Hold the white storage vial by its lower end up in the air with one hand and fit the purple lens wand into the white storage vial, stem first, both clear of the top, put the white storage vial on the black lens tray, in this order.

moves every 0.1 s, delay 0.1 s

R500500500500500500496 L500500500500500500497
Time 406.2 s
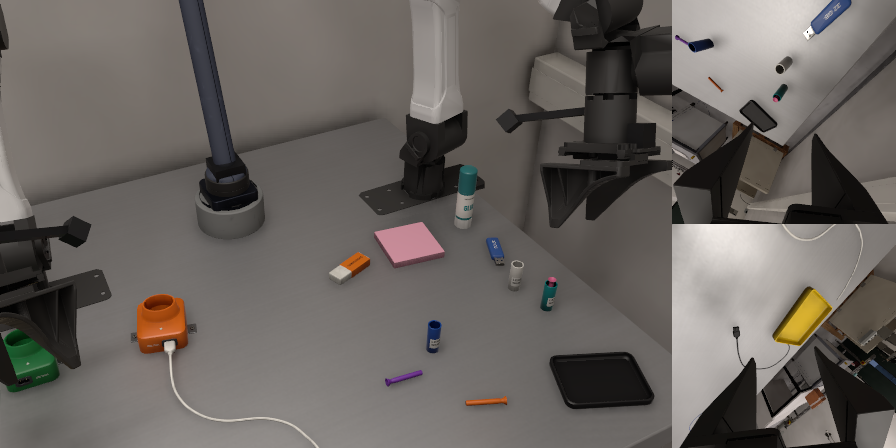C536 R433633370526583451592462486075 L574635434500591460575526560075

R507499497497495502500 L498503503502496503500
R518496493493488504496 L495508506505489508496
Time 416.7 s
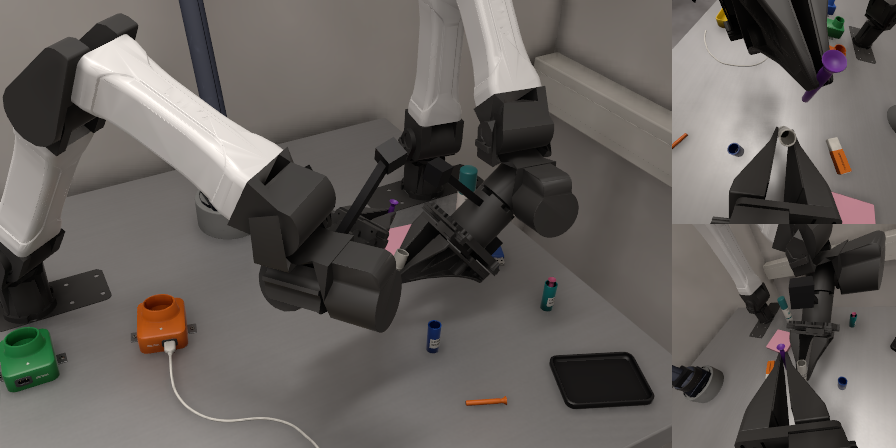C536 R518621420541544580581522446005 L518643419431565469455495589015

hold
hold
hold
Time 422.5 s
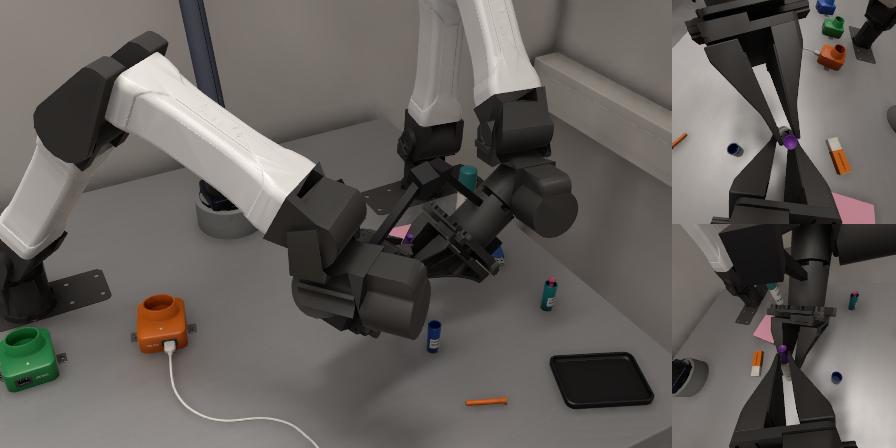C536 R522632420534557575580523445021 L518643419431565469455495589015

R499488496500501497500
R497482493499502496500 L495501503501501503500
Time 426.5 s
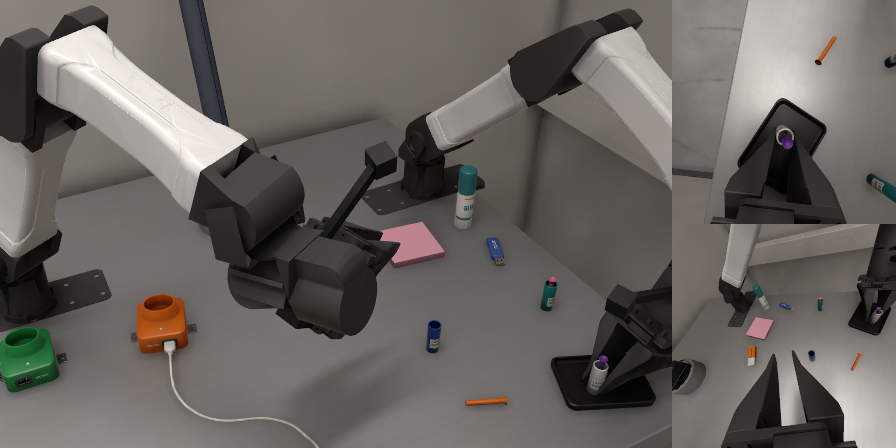C536 R516620406549557566573514433021 L573660392458590485456494589020

L505483503497498498500
L507479503
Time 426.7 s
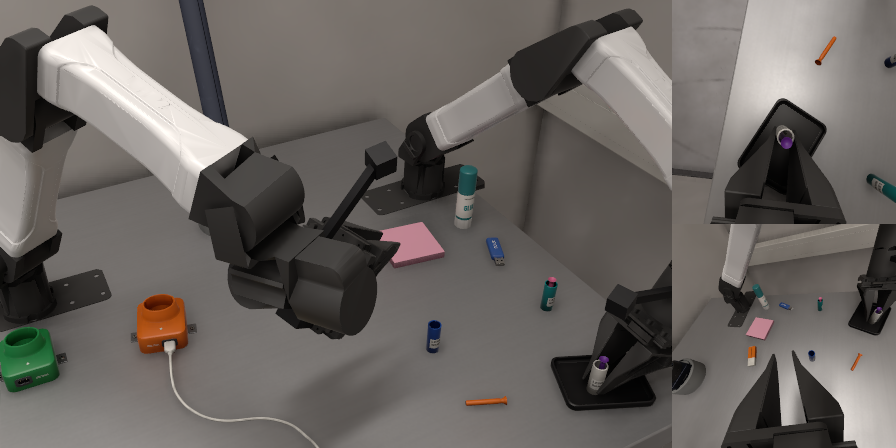C536 R516620406549557566573514433021 L573660392458590485456494589020

L510477504496497497508
L511475504496497497500
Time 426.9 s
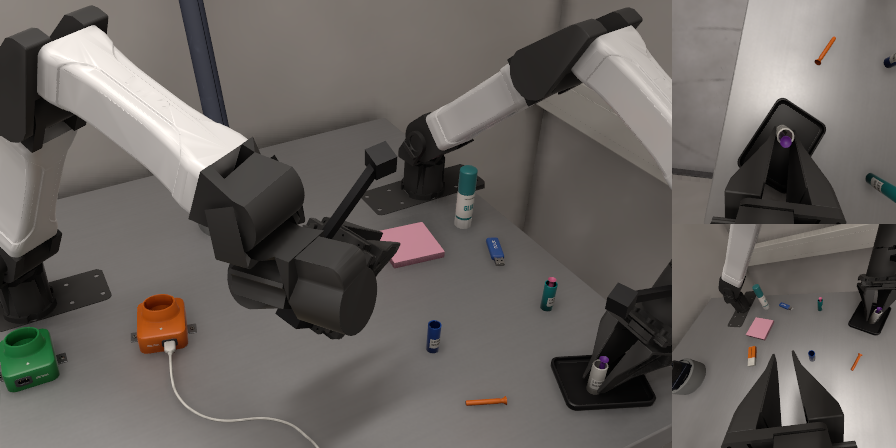C536 R516620406549557566573514433021 L574659392458590485455494589028

L512475505496496497506
L514474508496496497500
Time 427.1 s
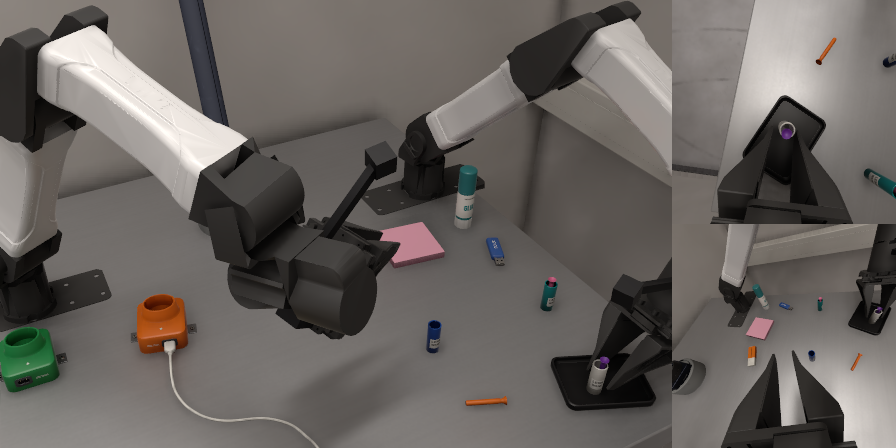C536 R516620406549557566573514433021 L575656392460590483454496589035

L517472510496494497500
L522468514495493496500
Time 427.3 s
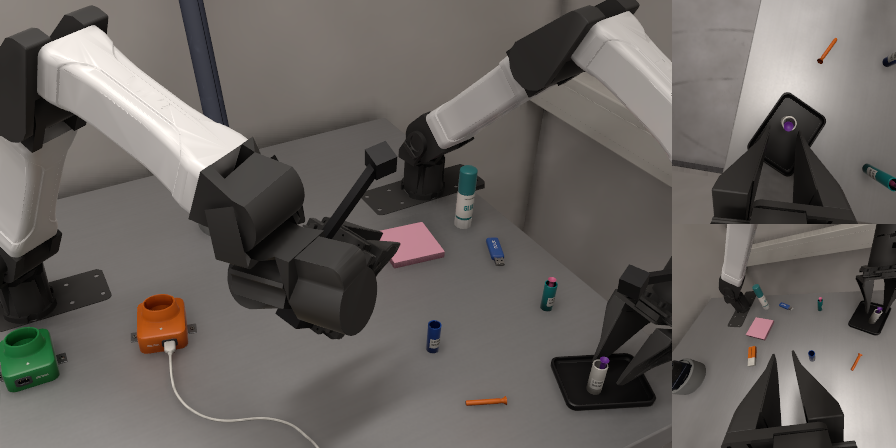C536 R516620406549557566573514433021 L577654393461590481453498588034

L525464516495492496500
L524465516495492496500
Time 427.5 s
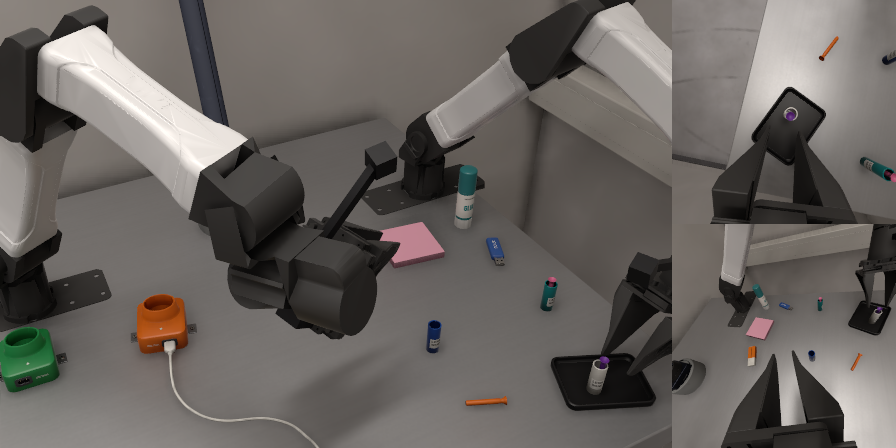C536 R516620406549557566573514433021 L581651394464590477449501586034

L520469514495494496500
L512477511
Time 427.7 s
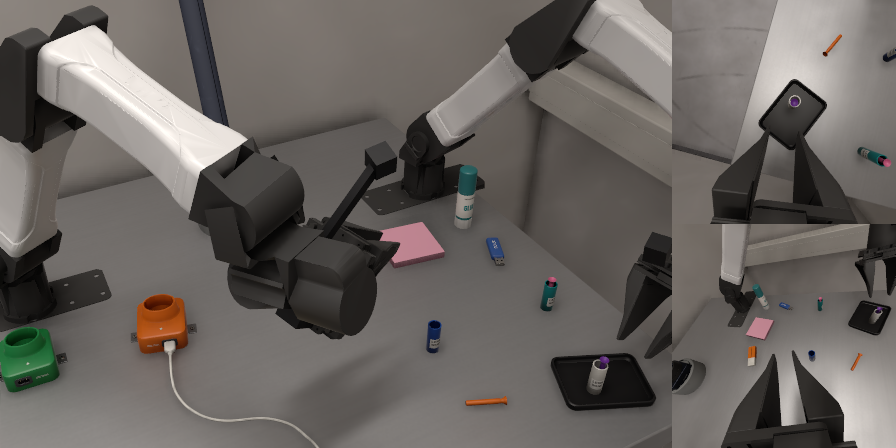C536 R516620406549557566573514433021 L584647396466590474446504584034

L504485508498498499500
hold
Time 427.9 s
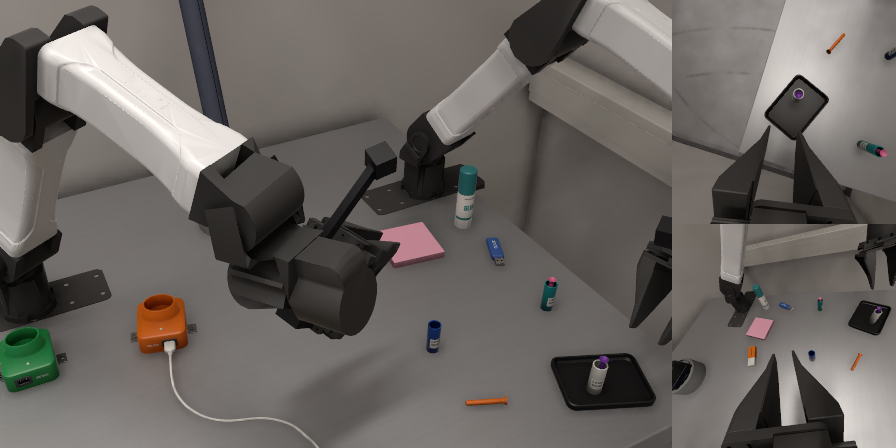C536 R516620406549557566573514433021 L587645397468590471445507583034

hold
hold
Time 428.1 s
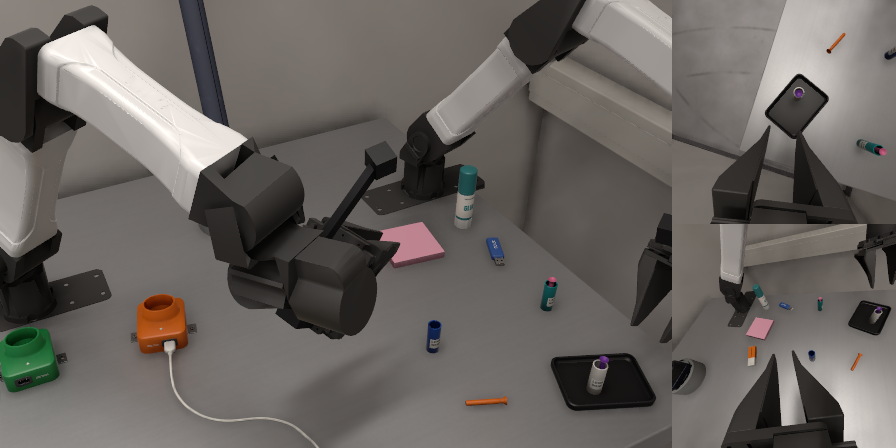C536 R516620406549557566573514433021 L587645397468590472444507583034

hold
hold
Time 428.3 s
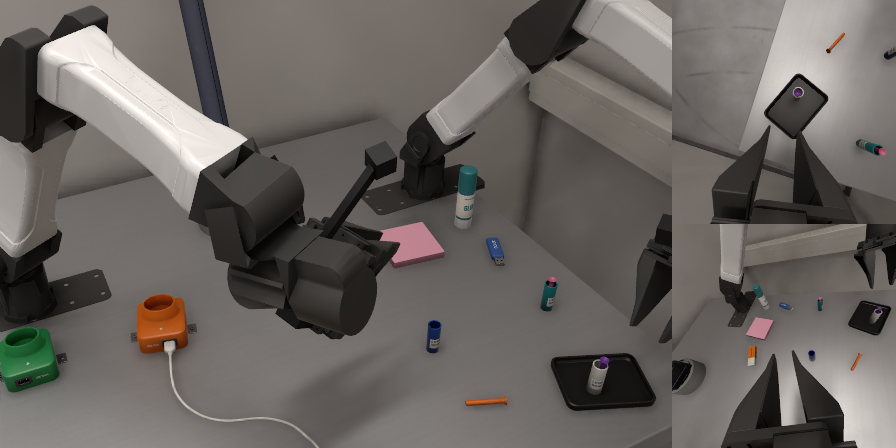C536 R516620406549557566573514433021 L587645397468590472444506583034

hold
hold
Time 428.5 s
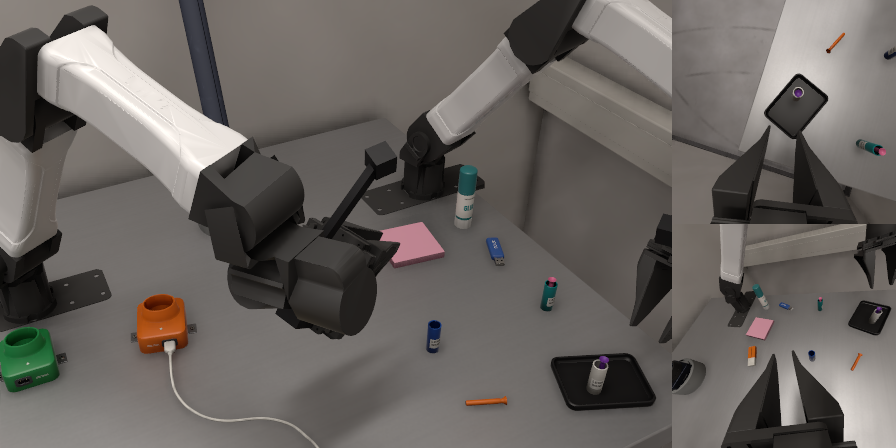C536 R516620406549557566573514433021 L587645397468590472444506583034

hold
hold
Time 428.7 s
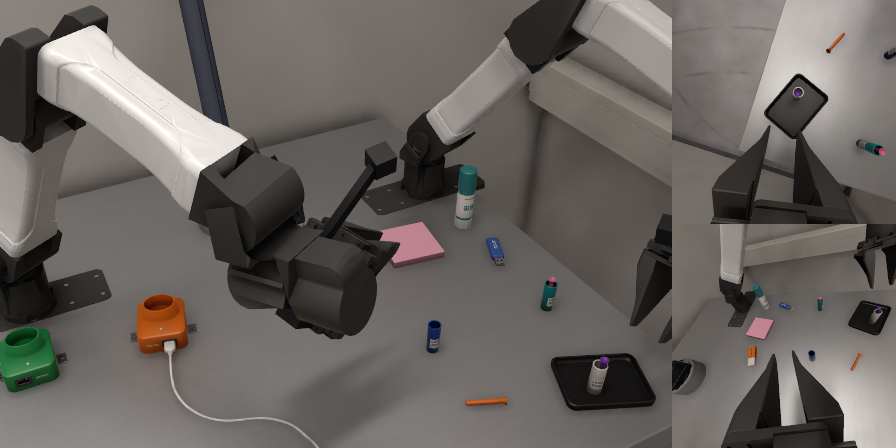C536 R516620406549557566573514433021 L587645397468590472444506583034

hold
hold
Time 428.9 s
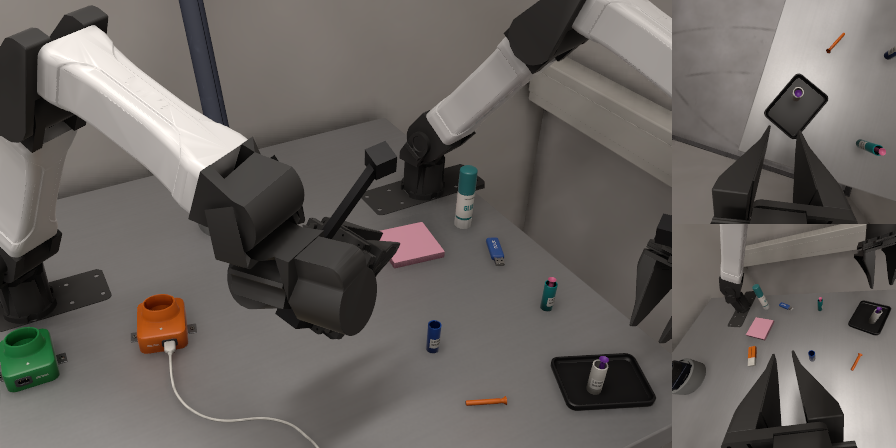C536 R516620406549557566573514433021 L587645397468590472444506583034

hold
hold
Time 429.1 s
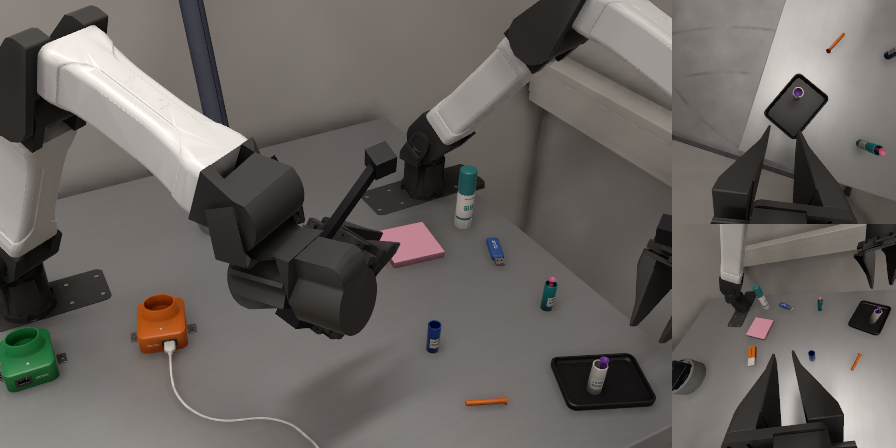C536 R516620406549557566573514433021 L587645397468590472444506583034

hold
hold
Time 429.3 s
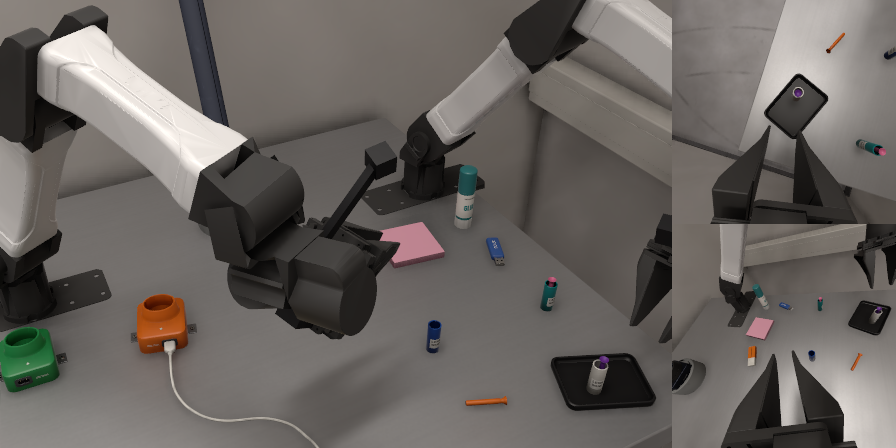C536 R516620406549557566573514433021 L587645397468590472444506583034

hold
hold
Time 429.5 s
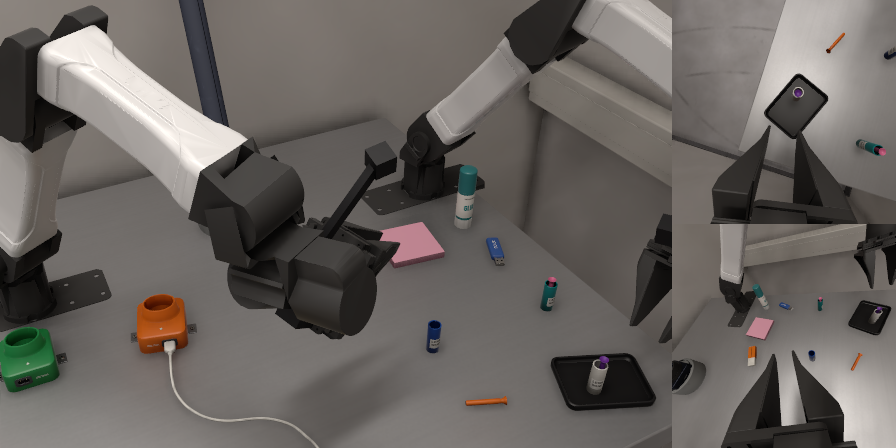C536 R516620406549557566573514433021 L587645397468590472444506583034

hold
hold
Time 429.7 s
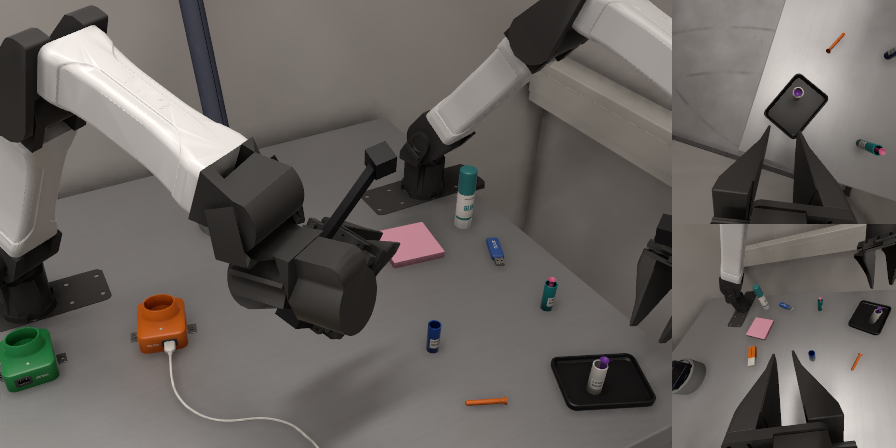C536 R516620406549557566573514433021 L587645397468590472444506583034

done
